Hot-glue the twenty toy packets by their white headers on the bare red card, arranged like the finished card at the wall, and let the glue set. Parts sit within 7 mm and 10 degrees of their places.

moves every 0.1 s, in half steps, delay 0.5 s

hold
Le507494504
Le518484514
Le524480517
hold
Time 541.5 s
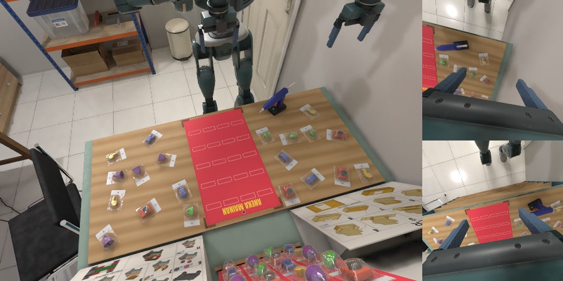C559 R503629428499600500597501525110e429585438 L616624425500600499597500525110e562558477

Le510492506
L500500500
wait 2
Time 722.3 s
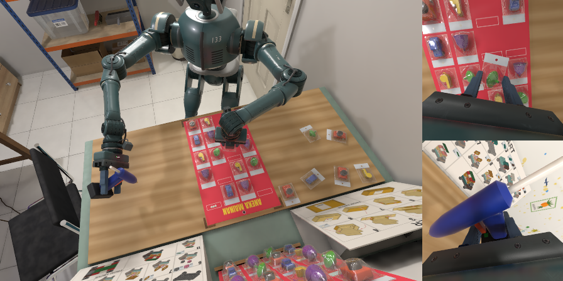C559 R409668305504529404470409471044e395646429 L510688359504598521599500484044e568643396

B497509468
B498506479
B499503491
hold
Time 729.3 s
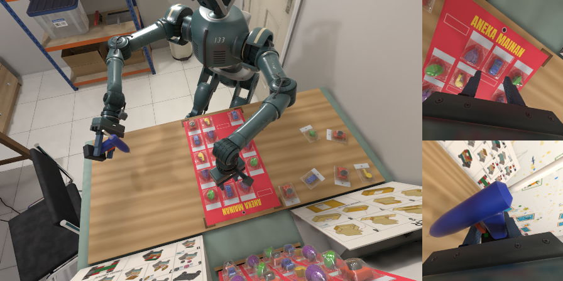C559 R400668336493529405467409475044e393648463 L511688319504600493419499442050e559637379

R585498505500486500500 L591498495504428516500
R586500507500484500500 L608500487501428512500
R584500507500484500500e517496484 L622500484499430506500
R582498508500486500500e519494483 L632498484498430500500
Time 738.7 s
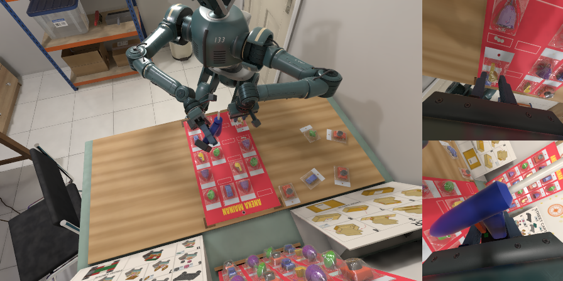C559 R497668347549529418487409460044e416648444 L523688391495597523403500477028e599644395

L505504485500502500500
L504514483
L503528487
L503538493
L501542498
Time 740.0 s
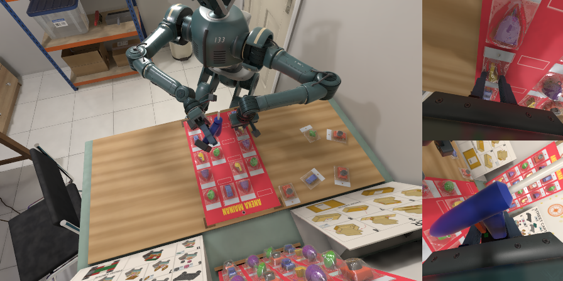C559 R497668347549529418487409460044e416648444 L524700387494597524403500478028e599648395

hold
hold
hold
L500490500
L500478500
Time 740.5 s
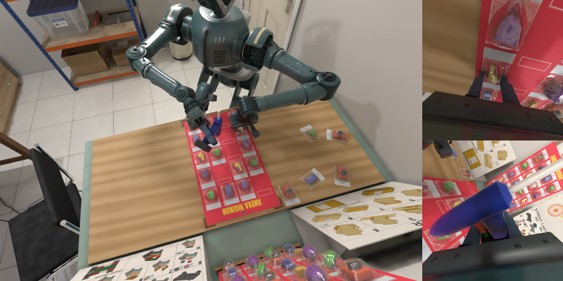C559 R497668347549529418487409460044e416648444 L524701387495597523403501478040e599648395

L500456500
L498442500
L498450500
L500468500
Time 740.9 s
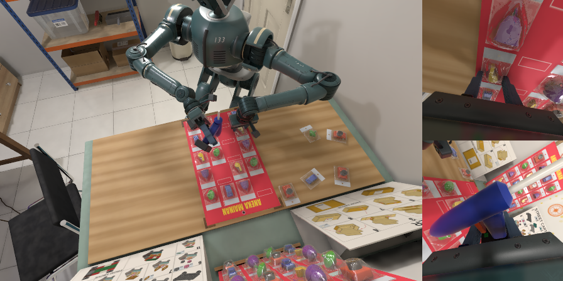C559 R497668347549529418487409460044e416648444 L524701387495597524403500478043e599648395

L500484500
hold
hold
hold
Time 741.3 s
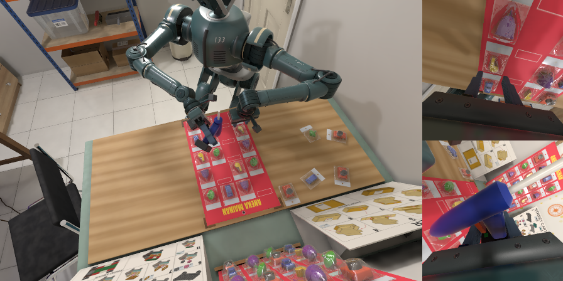C559 R497668347549529418487409460044e416648444 L524691387495597523403500477043e599646395

B500500504
B500500517
B500500534
L502500500500500502500 B499501549
B499501560
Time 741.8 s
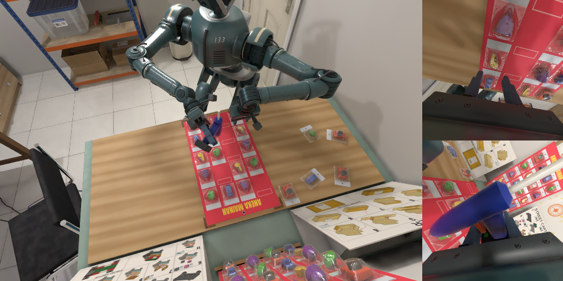C559 R497668347549529418487409460044e416648444 L524688387495597523403500478043e598645395

B499501565
B500500565
B500500559
B499501548
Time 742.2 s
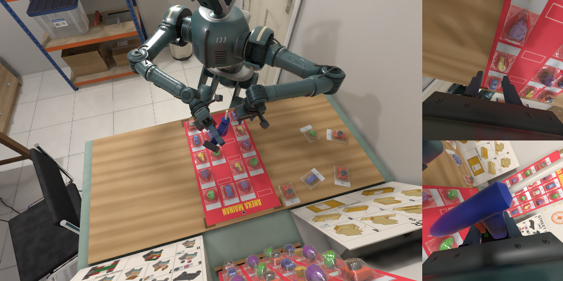C559 R508668347554529421490409460044e419648440 L532688389493597523404500471043e603645399

B499501533
B500500516
hold
hold
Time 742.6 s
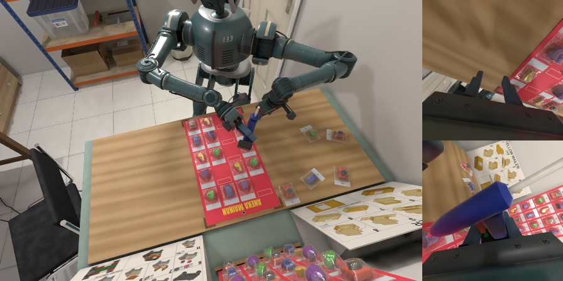C559 R537668350568529433498409458044e431648424 L552688396488597521412500453043e620645420

hold
hold
hold
R496500499502500501500 L501500494500496500500
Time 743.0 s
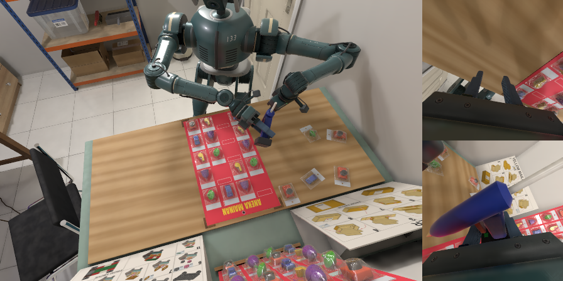C559 R549668353574529439501409458044e439648417 L561688400486597520416500446043e628646432

R489502498505498505500 L505500485500490500507
R473504492509496512500 L509500461500474500500
R459504483512496518500 L516502435500458498500
R448498469511496512500 L522502409500444498500
R443496460506496507500 L528502393500434498500
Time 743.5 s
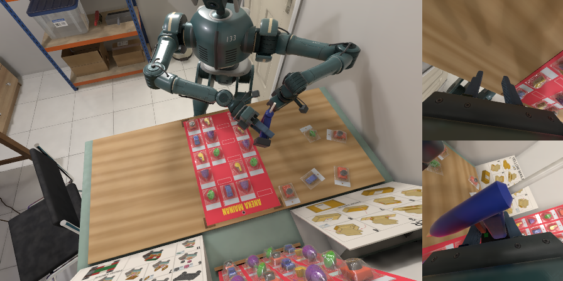C559 R548668353574529439501409458044e439648417 L560688400487597520416500446043e628645432

R444496452500496500500 L536502381500428498500
R447500451496494493500 L541502376500426498500
R455508449489492486500 L546502372500424498500e468490460
R466520452483494481500 L550502371498424499500e464486459
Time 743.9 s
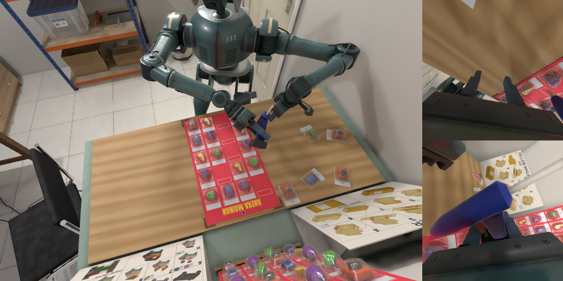C559 R543669351572539443510412453044e438636419 L562688391483597518427500431050e627645431

R477534462485496481500 L555502372498424499500e457490455
R486540476488498484500 L559502375498426499500e447492449
R495534489492500492500 L556502388498434499500
R500522498 L548500407498444499500
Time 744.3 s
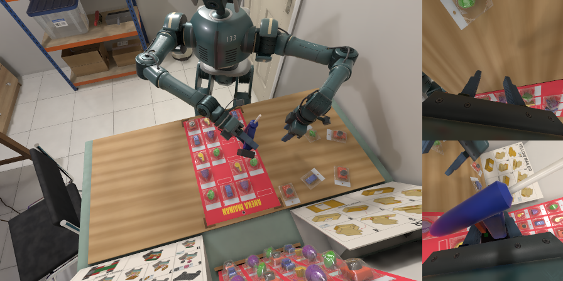C559 R531668341574540446511413452044e433641419 L569688366477597508471501404050e622645424

L533500439500462498500
R500502502 L519500467500480498500
L507498488498492499500
hold
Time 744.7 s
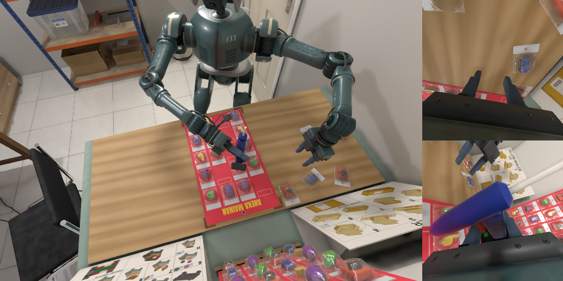C559 R526675333580524445501408461044e431664419 L581688339476597494527501404050e613643414

L500500500
hold
hold
hold
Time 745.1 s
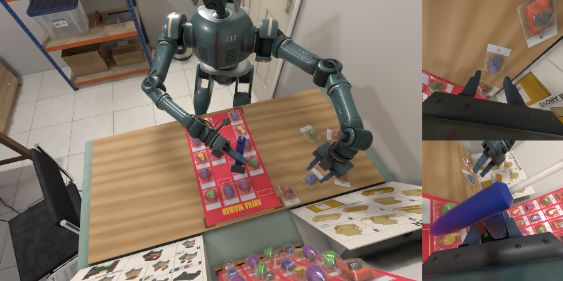C559 R526678332580522444500407463044e432667419 L588688325479597488554501416050e602643406

R494498499500500500490 L493502496500502500500
R489498498 L486510493500504500500
R489500498 L487526495
R494500499500500500490 L496538499
R489498496500500500490 L500544500
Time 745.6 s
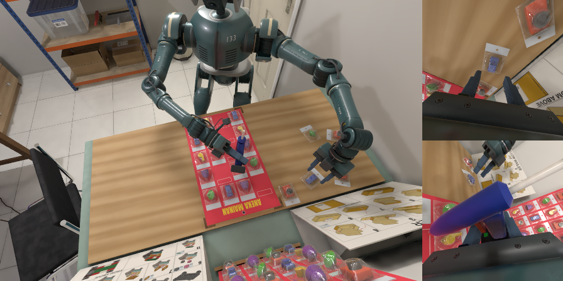C559 R526678332580522445500407463044e432667419 L588688324480597487555500416050e602643406

R480498494500500500490 L500542500500500500491
R476500493500500500490 L500528500
R481500496500500500490 L500514500
R489498498
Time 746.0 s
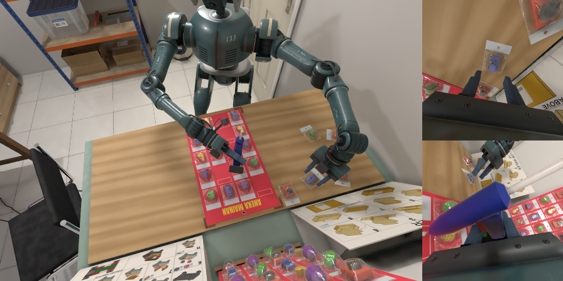C559 R524678332580522445500407463038e431668420 L586692323480597487553500415050e600644405

hold
hold
hold
R500490502500500500508 L500500502500500500497
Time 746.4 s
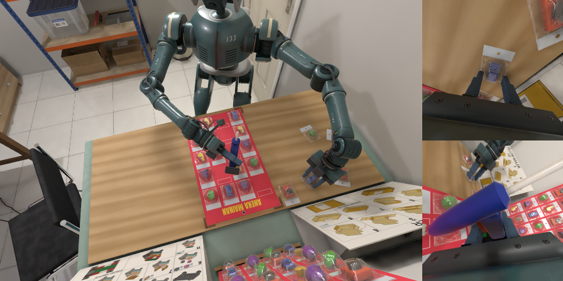C559 R520678331580522444500407463038e429669420 L586699323479597487553500415041e601647405

R500476502
R500458500500500500508
R500446500 L500500500500500500497
R500456502500500500508
R500474502 L500500500500500500497
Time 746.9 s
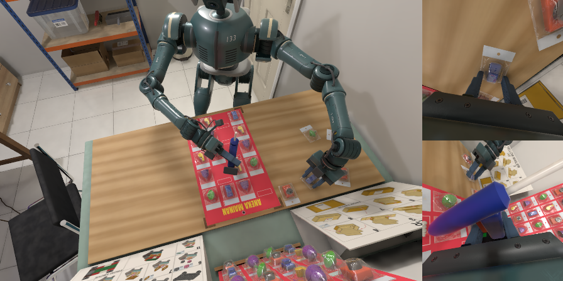C559 R519678331580523445500407463038e428669420 L586700323479597487553500415041e601648405

R500490500500500500508
hold
hold
L500498500500500500497
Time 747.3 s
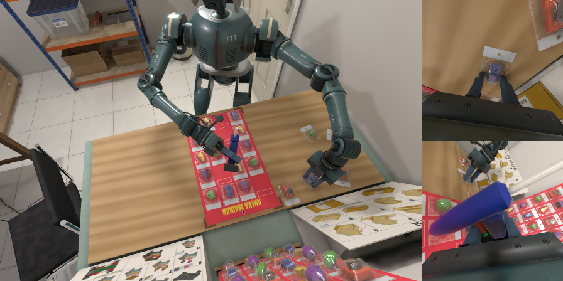C559 R519670331580522444500407463042e428664420 L586700323479597487553500415035e601648405

R495500497 L500490500
R490498492500502500500 L500478500
R473498482500508500500 L498458500
R456498469500512500500 L496442501500502500500
R439498459502516500500 L483452508500510500500
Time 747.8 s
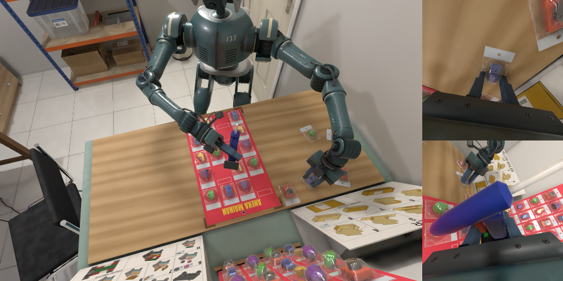C559 R519667331580522444500407463044e428662419 L586700323479597487553500415033e601648405

R431500452502518500500 L463472517500520500500
R432498454500518500500 L433488532500538502500
R440498461498516500500 L406496546500556502500
R459498473500512500500 L390500558500568502500
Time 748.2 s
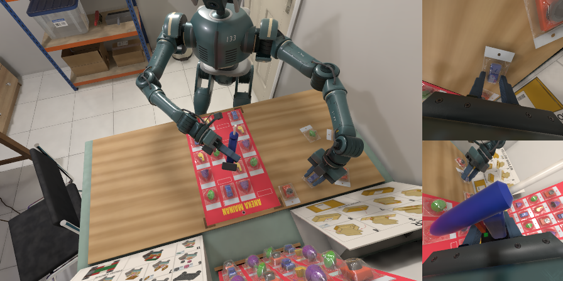C559 R517667329579522442499407463044e427661420 L586695323479597487553500415032e601646405

R476498485500508500500 L385500564500574500500
R490498494 L386500566500576500500
L388498567500576502500e474490485
L396500565502576501500
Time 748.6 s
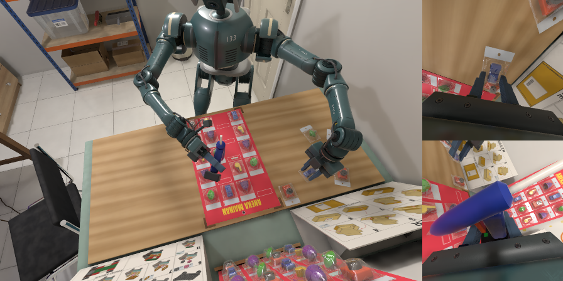C559 R503667319571523433495408462044e425661420 L578688327478597491539500408032e602643406

L400500564500576502500
L403500561500576502500
L411498558500574502500
L414500555500574502500
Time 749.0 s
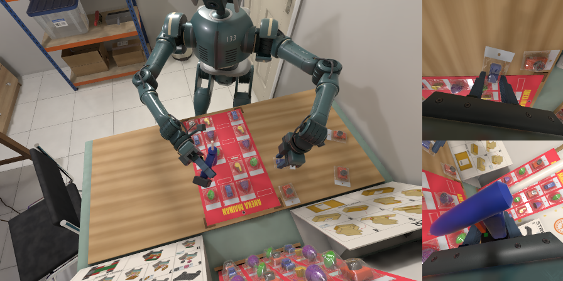C559 R496667315567523429492407463044e424660420 L554688340477597503486500401032e601642405

L421500549500570502500
L437500537500556502500
L454498525500542502500
L476500512500524500500
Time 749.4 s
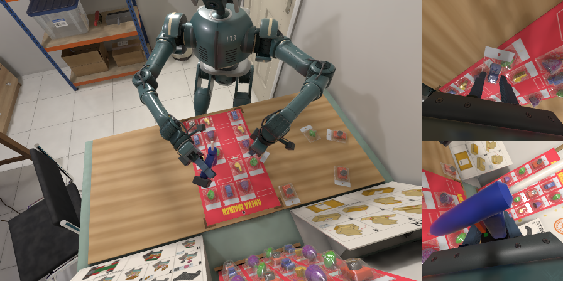C559 R497667315567523429492407463044e424660420 L532688354482597515434500425032e592641401

L491500504500510500500
L499500502
hold
L500500500
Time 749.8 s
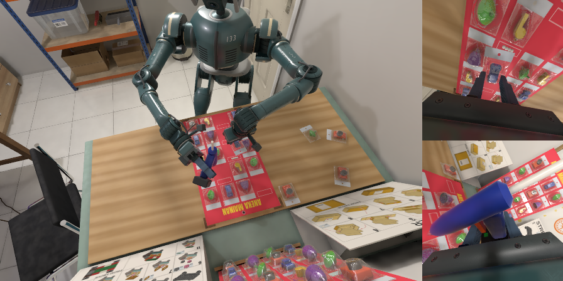C559 R497667315567523429492407463044e424660420 L516688365492597523406500466032e580641397

hold
hold
L502500491
L503504485
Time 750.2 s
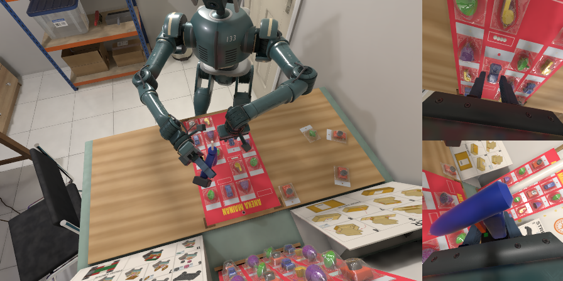C559 R497667315567523429492407463044e424660420 L513688366494597524403500477032e577641396

L504516483
L503526485500498498500
L502536491
L500542498
L500540500
